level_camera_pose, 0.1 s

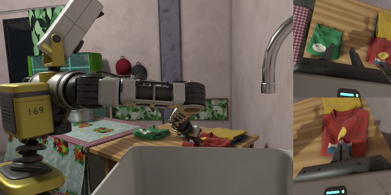R 223 353 1099, 52 68 53, 72 0 -70, 4. L 47 234 1309, 39 83 40, 72 0 -70, 50. Base. Camera 400, -1 12 99, 100 5 0
R556588525552568553572500430004 L512558577539583540572500430050 B500500500

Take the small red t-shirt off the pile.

R551589524550569553573500432001
